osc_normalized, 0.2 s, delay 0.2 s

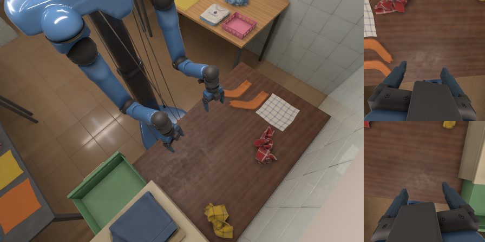R 490 -157 312, 24 6 -97, 27 -96 0, 90. L 489 141 313, 23 -6 -97, -26 -97 0, 90. Base. Camera 784 -302 1232, -35 25 -90, 70 71 -8

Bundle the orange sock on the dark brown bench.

[0.000, 0.000, 0.000, 0.000, 0.000, 0.000, -0.91, 0.000, 0.000, 0.000, 0.000, 0.000, 0.000, -0.92, 0.012, 0.354, 0.003]
